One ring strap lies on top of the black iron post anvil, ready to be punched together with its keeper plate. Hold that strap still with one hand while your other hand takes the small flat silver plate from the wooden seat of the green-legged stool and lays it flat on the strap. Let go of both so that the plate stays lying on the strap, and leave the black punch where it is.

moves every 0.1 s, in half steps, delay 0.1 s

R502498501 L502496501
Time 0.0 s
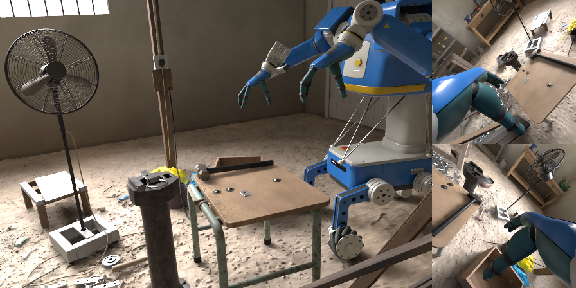C516 R537557584500600500401500487096t515488623i521606624m504606625e571526669 L572535477500600500599500513096t515512623i521394624m504394625e658534452

B502503501
B506509503
B513519506
B519529509
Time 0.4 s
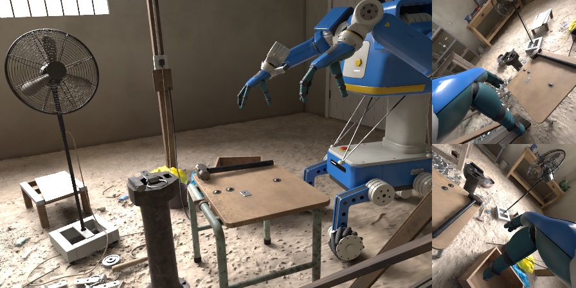C516 R536557581500600500401500486096t515488623i521606624m504606625e570526667 L571535475500600500599500514096t515512623i521394624m504394625e658534451

B525539511
B529546513
B534552515
B536555517
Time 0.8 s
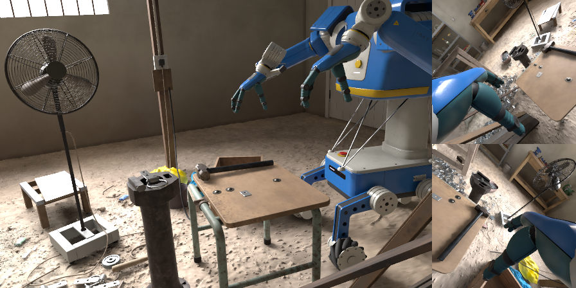C516 R527557555500600500402500483096t515488623i521606624m504606625e556526641 L566535450500600500598500518096t515512623i521394624m504394625e654534429

B538558518
L502498501 B538559518
B538558518
B535555517
